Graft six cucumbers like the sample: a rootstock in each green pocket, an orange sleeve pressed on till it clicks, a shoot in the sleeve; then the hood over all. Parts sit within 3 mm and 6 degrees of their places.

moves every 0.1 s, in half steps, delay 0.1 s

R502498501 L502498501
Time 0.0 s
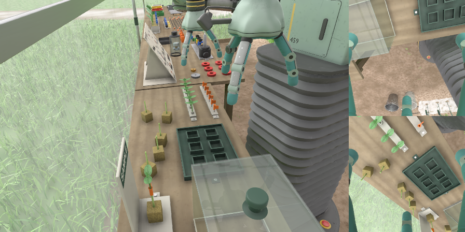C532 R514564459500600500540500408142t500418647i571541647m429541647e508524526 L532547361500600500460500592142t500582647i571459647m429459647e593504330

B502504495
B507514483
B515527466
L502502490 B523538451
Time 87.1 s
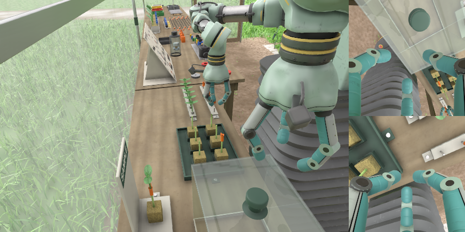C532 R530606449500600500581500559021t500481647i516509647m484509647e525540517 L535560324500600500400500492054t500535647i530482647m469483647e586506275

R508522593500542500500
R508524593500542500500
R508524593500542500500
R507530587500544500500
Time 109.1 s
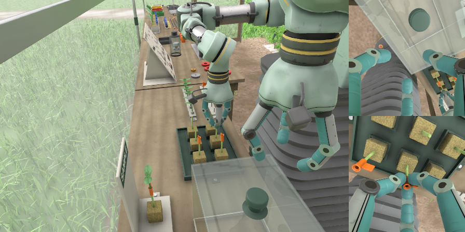C532 R525604408500600500503500600005t500490647i509505646m491506647e511535476 L535561324500600500400500492054t500535647i530482647m469483647e586505275

hold
hold
R502502500500502500500
R502506500500506500500
R502508500
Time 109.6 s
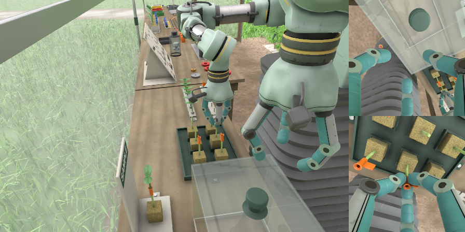C532 R525603408500600500503500600005t500490647i509505646m491506647e511535476 L535561324500600500400500492054t500535647i530482647m469483647e586505275

hold
R502502500
hold
hold
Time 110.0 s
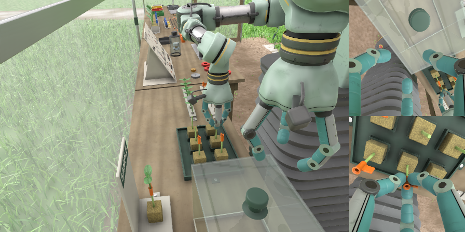C532 R525605408500600500506500600005t500490647i509505646m491506647e511536476 L535561324500600500400500492054t500535647i530482647m469483647e586505275

hold
Rt500503499i497499499m503497498
Rt500500499i499500500m501500500
Rt500498500i501501500m499501500
Rt500497500i503501500m498501500
Rt500496500i504502500m496502500
Rt500493500i507504500m493503500
Rm495502500
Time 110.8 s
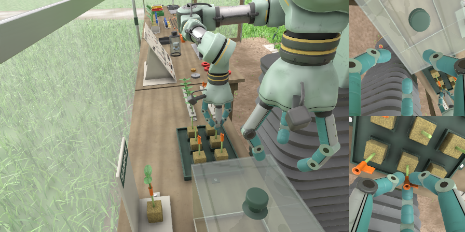C532 R525605408500600500506500600011t500487647i512506647m489507647e511536476 L535561324500600500400500492054t500535647i530482647m469483647e586505275

Ri503502500
hold
hold
R502488504
R502470504500502502500
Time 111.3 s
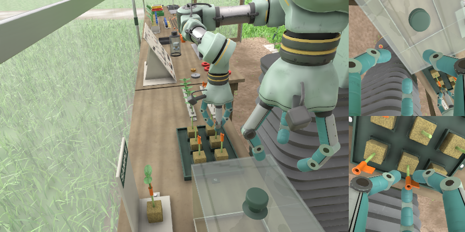C532 R525605408500600500506500600022t500481647i516509647m484509647e511536476 L535561324500600500400500492054t500535647i530482647m469483647e586505275

R503452514500512502500m500500499
R505438535500526500500
R507448565498538500500
R506472593500544500500
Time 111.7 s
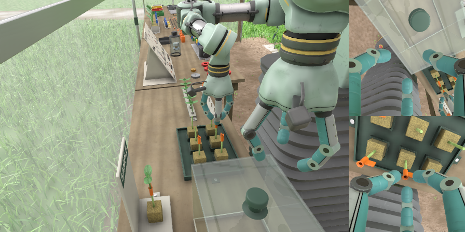C532 R525598410500600500513500599021t500481647i516509647m484509647e511532478 L535561324500600500400500492054t500535647i530482647m469483647e586505275

R507500609500544500500
R508516615500544500500
R509522613500544500500
R509524613500544500500
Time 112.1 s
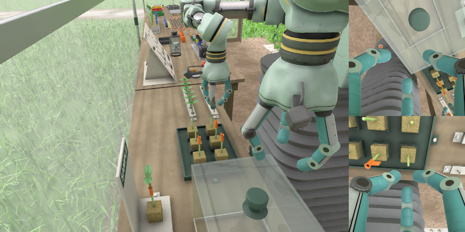C532 R526595425500600500536500593021t500481647i516509647m484509646e516532498 L535561324500600500400500492054t500535647i530482647m469483647e586505275

R509526611500544498500
R509526613500544500500
R509526613502544500500
R509526613502544500500
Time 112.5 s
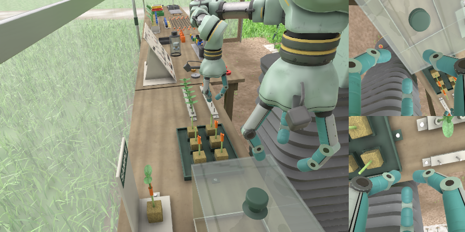C532 R527600446500600499561501579022t500481647i516509647m484509646e527537519 L535561324500600500400500492054t500535647i530482647m469483647e586506275

R509526611500542500500
R509526611500542500500
R509524611500544500500
R509524613502544500500
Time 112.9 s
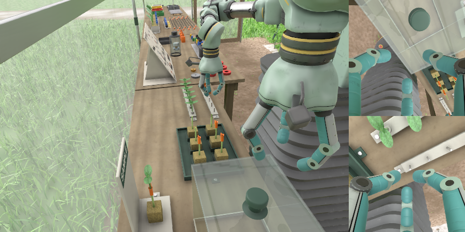C532 R528606469500600499582500557022t500481647i516509647m484509646e544539538 L535561324500600500400500492054t500535647i530482647m469483647e586506275

R509524613500544500500
R509526611500544500500
R507534603500544500500
R507544587502544500500
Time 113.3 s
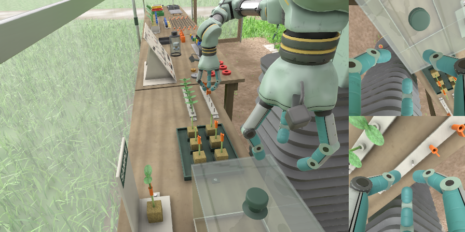C532 R529611490500600499595500531022t500481647i516509647m484509646e565539550 L535560324500600500400500492054t500535647i530482647m469483647e586506275

R505552561502534500500
R503552530502520500500
R501540510
hold
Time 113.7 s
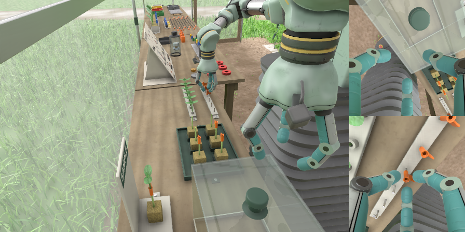C532 R530620503500600500600500509022t500481647i516509647m484509646e574540554 L535560324500600500400500492054t500535647i530482647m469483647e586505275

R502504498
hold
hold
hold
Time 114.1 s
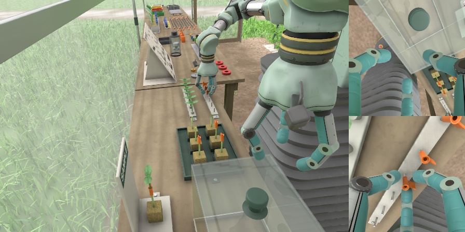C532 R530623503500600500600500508022t500481647i516509647m484509646e573541553 L535561324500600500400500492054t500535647i530482647m469483647e586505275

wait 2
R500498498
hold
R500498498
hold
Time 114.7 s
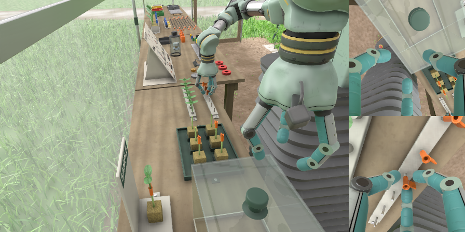C532 R530623503500600500600500508022t500481647i516509647m484509646e573541553 L535560324500600500400500492054t500535647i530482647m469483647e586506275

hold
R502496498t500506499i495498500m504498500
R500496498
Rt500506500i495497500m504498500
Rt500505500i495497500m504497500
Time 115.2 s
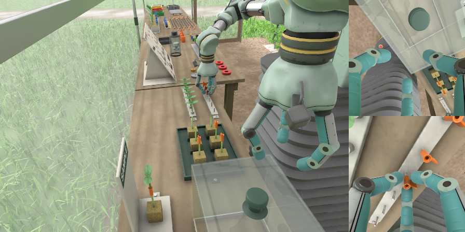C532 R529623503500600500600500508014t500486646i513508647m487508646e573541553 L535560324500600500400500492054t500535647i530482647m469483647e586506275

Rt500504500i495497500m504497500
Rt500505500i495497500m504497500
Rt500500499i499499499m502499500
Rt500503498i495497496m504498497
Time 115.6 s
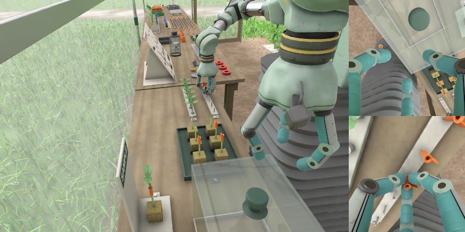C532 R529623503500600500600500508007t500489647i510506648m490506647e573541553 L535560324500600500400500492054t500535647i530482647m469483647e586505275

Rt500505497i493496495m506497496
hold
Ri494497497
R502490500t500504498
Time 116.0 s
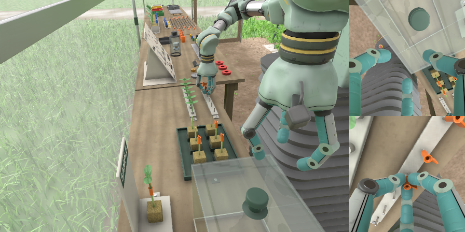C532 R529623503500600500600500508005t500490646i509505646m490505646e573541553 L535560324500600500400500492054t500535647i530482647m469483647e586506275

R502476500
R501462490500490502500
R496452472500476500500
R490452447500464500500
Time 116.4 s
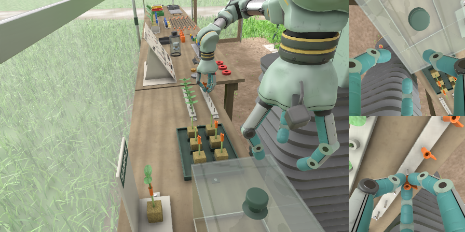C532 R529619502500600500599500512005t500490646i509505646m490505646e573540553 L535560324500600500400500492054t500535647i530482647m469483647e586506275

R482458422500458500500
R479468410500458500500e411502460
R478474402500458500500e400498449
R480476402500458500500
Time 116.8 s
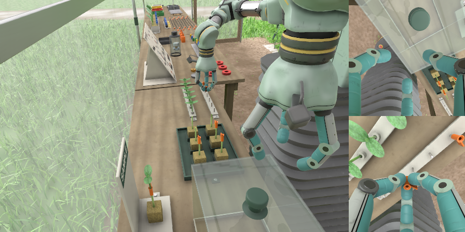C532 R526612488500600500593500537005t500490646i509505646m490505646e562540549 L535560324500600500400500492054t500535647i530482647m469483647e586505275

R480476402500458500500
R480478404498458500500
R478478404498458500500
R480478404500458500500
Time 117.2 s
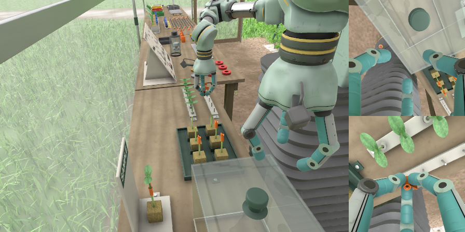C532 R522608469500600500580500561005t500490646i509505646m490505646e545540538 L535561324500600500400500492054t500535647i530482647m469483647e586505275

R480476402500458500500
R480476402500458500500
R478476402498458502500
R478476404498458502500
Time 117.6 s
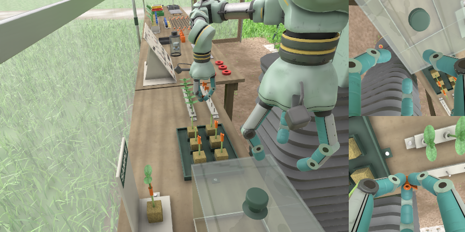C532 R518604451500600500560500580005t500490646i509505646m490505646e529538522 L535561324500600500400500492054t500535647i530482647m469483647e586505275

R480478404498458502500
R480478404500458500500
R480478404500458500500
R478476404500458500500
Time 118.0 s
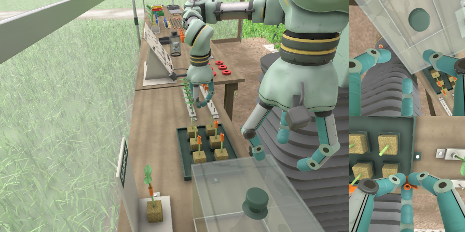C532 R513600433500600500537500593005t500490646i509505646m490505646e519535505 L535561324500600500400500492054t500535647i530482647m469483647e586505275

R478476406500458500500
R480480408498458500500
R481486410498458502500
R486500427498462502500
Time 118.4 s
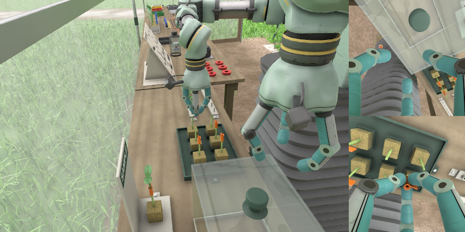C532 R509597415501600500510500599005t500490646i509505646m490505646e513530487 L535561324500600500400500492054t500535647i530482647m469483647e586505275

R492518455500470502500
R496524482500482500500
R500516496500490500500
R502504502
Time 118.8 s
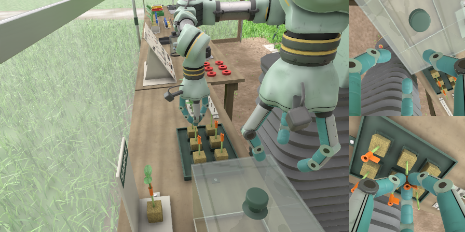C532 R507600406500600500493500600005t500490646i509505646m490505646e511530476 L535561324500600500400500492054t500535647i530482647m469483647e586505275

hold
hold
hold
hold
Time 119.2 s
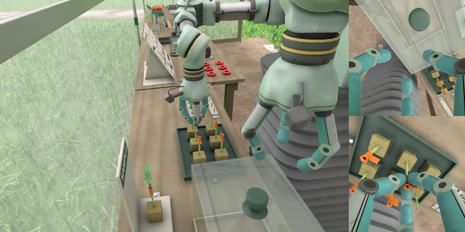C532 R507600407500600500491500600005t500490646i509505646m490505646e511531476 L535561324500600500400500492054t500535647i530482647m469483647e586505275

hold
R504498504i495497498m505496497
hold
R504498504
Ri496498498m503498498
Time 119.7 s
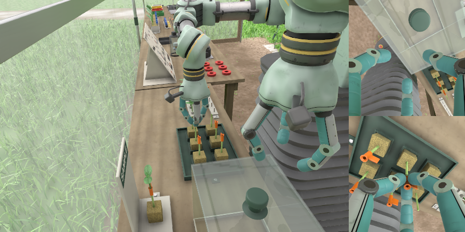C532 R507600407500600500492500600006t500490646i509505647m490505646e511531476 L535561324500600500400500492054t500535647i530482647m469483647e586505275

hold
Rm504498498
R502498502t500503499
R502502502
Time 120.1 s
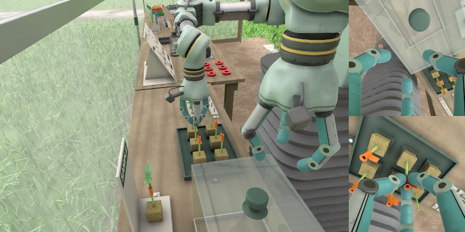C532 R507600407500600500492500600006t500490646i509505647m490505646e511531476 L535561324500600500400500492054t500535647i530482647m469483647e586505275

R500508500
R500512500
R502512500
R502510500
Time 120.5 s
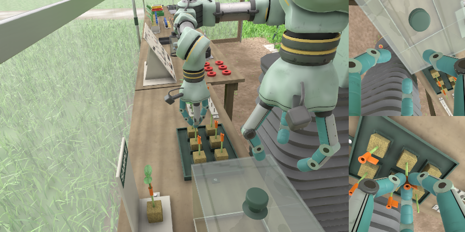C532 R507602407500600500492500600006t500490647i509505647m490505646e511532476 L535561324500600500400500492054t500535647i530482647m469483647e586505275

R502508502
R502508502
R502508502
R502508502
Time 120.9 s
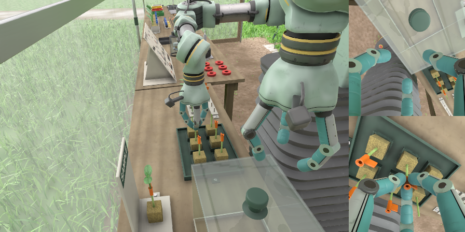C532 R507604407500600500492500600006t500490647i509505647m490505646e511533476 L535561324500600500400500492054t500535647i530482647m469483647e586505275

R502506502
hold
hold
R502500502
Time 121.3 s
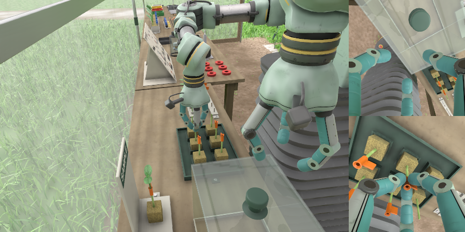C532 R507605407500600500492500600006t500490647i509505647m490505646e511534476 L535561324500600500400500492054t500535647i530482647m469483647e586505275

Rt500504498i496497498
Rm505497498
Rt500505498
R502498502i495497498m506497497
R502494502t500504498
R502490502
R502488502i496497498m505497498
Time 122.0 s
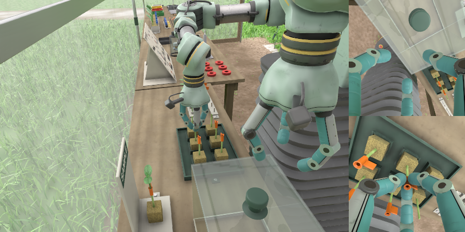C532 R507605406500600500492500600005t500490646i509505647m490506646e511534476 L535561324500600500400500492054t500535647i530482647m469483647e586505275

Rt500503498m504498498
hold
Ri496498498
R502496502
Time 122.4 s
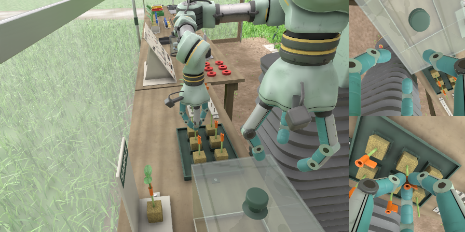C532 R507604406500600500492500600006t500490646i509505647m490506646e511533476 L535561324500600500400500492054t500535647i530482647m469483647e586505275

hold
hold
R502500502
R502504502500498500500
R502506502
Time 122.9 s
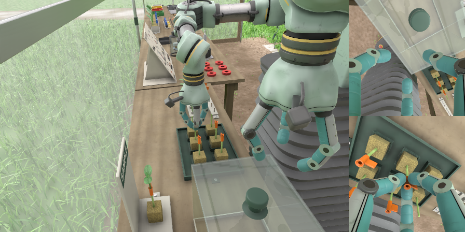C532 R507604406500600500492500600006t500490646i509505647m490506646e511533476 L535561324500600500400500492054t500535647i530482647m469483647e586505275

R502506502
hold
hold
hold
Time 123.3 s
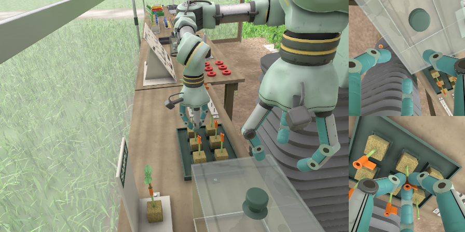C532 R507605406500600500491500600006t500490646i509505647m490506646e511534476 L535561324500600500400500492054t500535647i530482647m469483647e586505275

Rt500502499i498499499m502499499
Rt500501500i499500500m501500500
Rt500499500i501501500m499501500
Rt500497500i503501500m498501500
Rt500496500i504502500m497502500
Rt500494500i507504500m494503500
Rt500495500i505503500m495503500
Rm497502500
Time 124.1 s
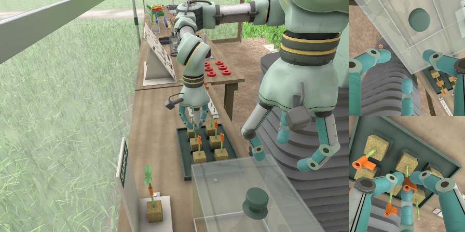C532 R507605407500600500491500600014t500485646i513507647m487507646e511534476 L535561324500600500400500492054t500535647i530482647m469483647e586505275

hold
Rt500499500
R504490502
R504474502498502500500
R505454512498510502500
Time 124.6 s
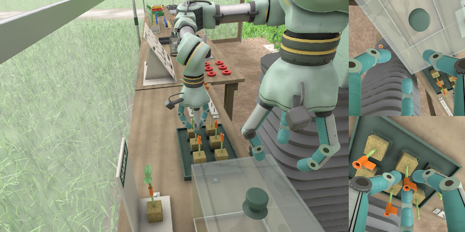C532 R507605407500600500491500600021t500482646i516509647m484509646e511534476 L535561324500600500400500492054t500535647i530482647m469483647e586505275

R507438533500524502500
R513440561500536500500
R520462592500544498500
R525488612500544498500
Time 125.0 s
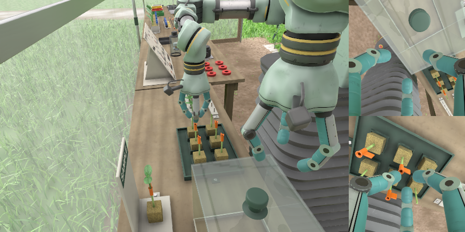C532 R508596411499600500503500600021t500482646i516509647m484509646e512528482 L535561324500600500400500492054t500535647i530482647m469483647e586505275

R526508621500544500500
R526516621500544500500
R526518619500544500500
R526518619500544500500
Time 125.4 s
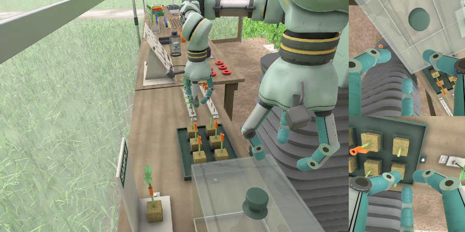C532 R512596432500600499531501595021t500482646i516509647m484509646e518530503 L535561324500600500400500492054t500535647i530482647m469483647e586505275

R526518619502544500500
R526518619502544498500
R526518619500544498500
R526520619500544500500
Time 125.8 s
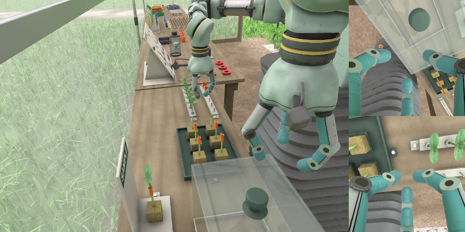C532 R516599454499600500557501582021t500482646i516509647m484509646e530533523 L535561324500600500400500492054t500535647i530482647m469483647e586505275

R526520619500544500500
R524518618500544500500
R526518619500544500500
R526518619502544500500
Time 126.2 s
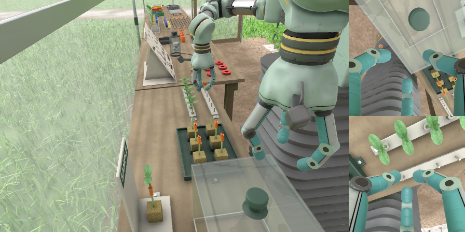C532 R521603476500600499578501563021t500482646i516509647m484509646e548536541 L535560324500600500400500492054t500535647i530482647m469483647e586505275

R526518617502544500500
R524520616502544500500
R524526614500544500500
R522540602500544500500
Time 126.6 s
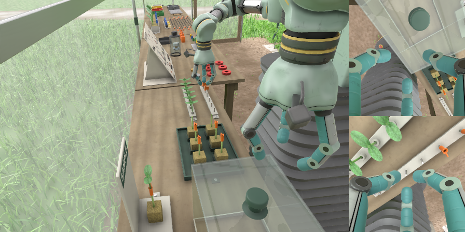C532 R525607498500600500592500538021t500482646i516509647m484509646e569536552 L535560324500600500400500492054t500535647i530482647m469483647e586505275

R517560580500544500500
R512570551500536500500
R506564523502522500500
R503544506
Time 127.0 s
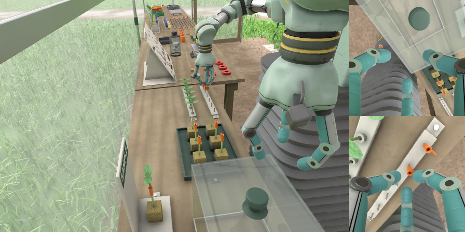C532 R528617514500600499599500512021t500482646i516509647m484509646e581537556 L536560324500600500400500492054t500535647i530482647m469483647e586505275

R502522498
hold
hold
hold
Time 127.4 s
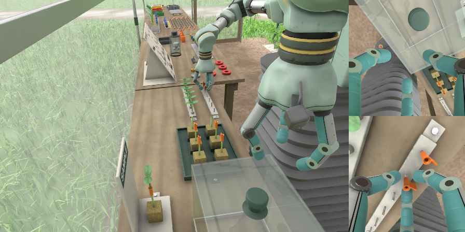C532 R528623515500600500600500508021t500482646i516509647m484509646e580538556 L535561324500600500400500492054t500535647i530482647m469483647e586505275

hold
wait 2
R500496496
hold
hold
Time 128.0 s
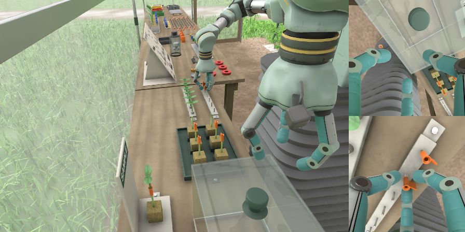C532 R529623515500600500600500508021t500482646i516509647m484509646e580538555 L535560324500600500400500492054t500535647i530482647m469483647e586505275

hold
Rt500503500i496498499m503498500
R502496500t500504500i495497499m504498500
Rt500504500m504498500
Rt500504500i496497500m504498500
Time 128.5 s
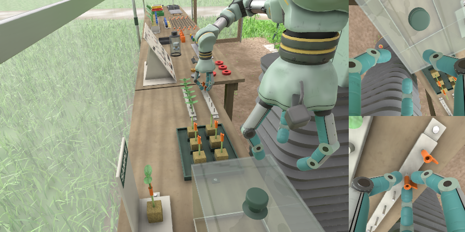C532 R528623514500600500600500508015t500484646i513508646m486508647e580538555 L535560324500600500400500492054t500535647i530482647m469483647e586505275

R502498500t500504500i496498500m504497500
Rt500504500i496498500m504497500
Rt500504500i496498500m504497500
Rt500501500i499499499m502499499
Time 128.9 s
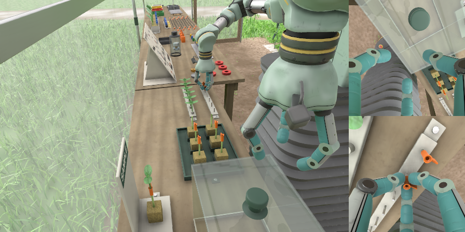C532 R528623515500600500600500508007t500488647i510505647m490506647e580538555 L535560324500600500400500492054t500535647i530482647m469483647e586505275

Rt500503498i495497497m506497497
R502496500t500504497i494497496m506497496
R502484500498498500500
R502470496498496500500
